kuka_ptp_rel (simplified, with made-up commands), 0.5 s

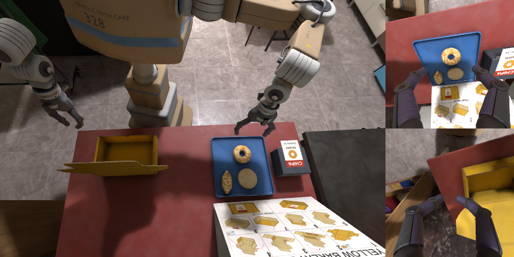R joints 99 11 -97 108 -84 -9 96, 391 -112 188, 26 0 -97, 0 100 0, 23, tips 0 -20 146, 0 19 146. L joints 108 101 -108 120 -81 -9 28, 255 534 156, 20 3 -98, -17 99 0, 92, tips 0 55 146, 0 -54 147. Torso joints 617. Base. Camera 551 337 800, -37 -4 -93, -22 97 5

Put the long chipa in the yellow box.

R: PTP_REL {A1 -0.01, A2 0.00, A3 -0.01, A4 -0.05, A5 0.01, A6 0.00, A7 -0.05}
R: GRIP(23.2)
L: PTP_REL {A1 -2.85, A2 -7.21, A3 -3.37, A4 -4.13, A5 6.34, A6 -1.00, A7 2.44}
L: GRIP(80.7)
L: SET_thumb({thumb_x 0.0, thumb_y -6.2, thumb_z 0.0})
L: SET_index({index_x 0.0, index_y 4.2, index_z -0.1})
